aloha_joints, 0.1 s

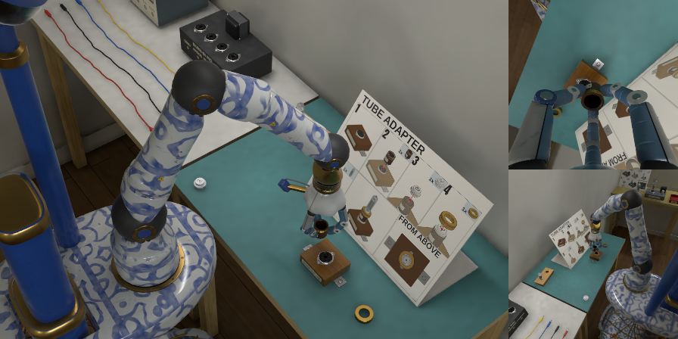R joints 16 19 -6 117 4 45 -35, 424 -142 116, 0 1 -100, 98 18 0, 26, tips 0 -21 146, 17 10 146, -19 11 146. Torso joints 527. Base. Camera -247 -885 1423, 37 55 -75, 84 -55 0
[0.287, 0.325, -0.106, 2.049, 0.064, 0.778, -0.612, 0.18, 0.000, -0.021, 0.146, 0.017, 0.010, 0.146, -0.019, 0.011, 0.146, 0.527, 0.000, 0.000, 0.000]

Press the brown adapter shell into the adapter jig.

[0.343, 0.368, -0.095, 2.008, 0.050, 0.777, -0.758, 0.08, 0.000, -0.006, 0.139, -0.002, -0.002, 0.135, 0.002, -0.001, 0.134, 0.527, 0.000, 0.000, 0.000]
